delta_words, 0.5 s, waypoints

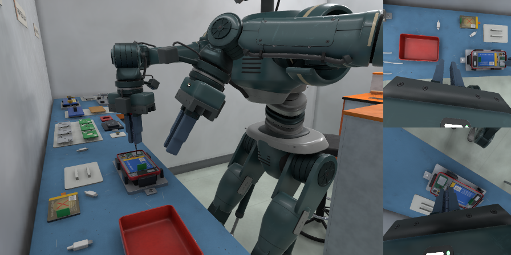R -154 209 631, 1 100 0, 93 -1 -38, 9. L -37 154 424, -49 87 -11, -25 -1 97, 16. Base. Camera 290, -1 28 96, 100 2 0

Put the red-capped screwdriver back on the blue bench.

R down 2 cw 23 close 9 L right 0 B500500500
